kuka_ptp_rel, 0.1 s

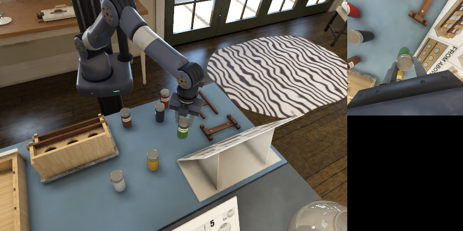R joints -36 52 49 0 78 -114, 543 351 172, 0 1 -100, 51 86 1, 42. Torso joints 542. Base. Camera 1051 166 820, -63 18 -75, 21 98 5

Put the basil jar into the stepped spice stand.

PTP_REL {A1 0.41, A2 -1.62, A3 -1.56, A4 -0.04, A5 3.23, A6 5.31}
GRIP(32.7)
